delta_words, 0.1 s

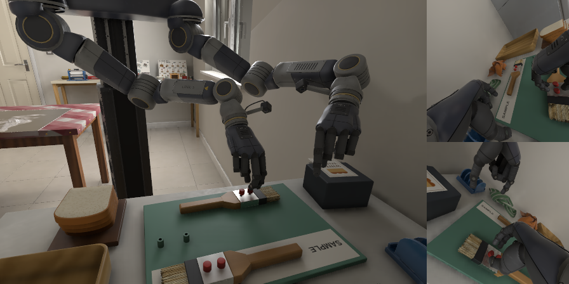R 95 290 508, 3 99 -11, 30 -11 -95, 24, tips 16 27 125, 24 66 125, 6 66 126, -10 41 64, -22 39 59. L 228 216 445, -11 98 -18, 53 21 82, 51, tips 15 -1 124, 15 -92 126, 6 -43 74, -10 -40 66, -21 -39 60. Base. Camera 355, 0 35 94, 100 -1 0

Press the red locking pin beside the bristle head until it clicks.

R up 3 tipnear 2 tipright 1 close 1t500500500i500501500m500500500r500500501l500500500 L right 0 close 1t500500500i500500500m500500499r500500500l500500500 B500500500
